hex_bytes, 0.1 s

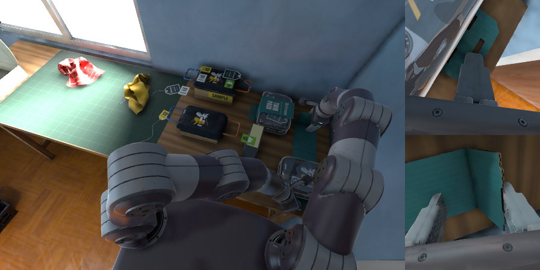R 493 721 535, 10 96 27, 29 -29 91, 70. L 349 758 179, 62 78 -8, 8 -16 -98, 0. Base. Camera 779, 0 84 54, 100 0 0

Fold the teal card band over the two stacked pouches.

8008008007FF8057F2ADF800800800800800800FFF800800800
